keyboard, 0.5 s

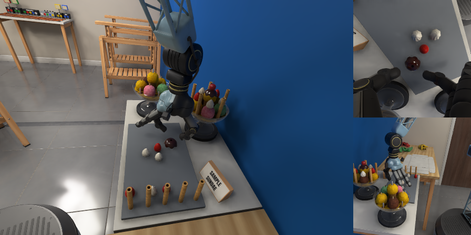R 34 396 441, 1 100 0, -92 1 38, 51, tips 0 -40 165, 30 125 157, 0 35 161, -30 122 159. Camera 462, 7 59 81, 99 -12 0

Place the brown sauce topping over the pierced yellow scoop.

> a1 f22 s1 x2 thumb 0 1 -2 index 0 -2 1 middle 0 -1 0
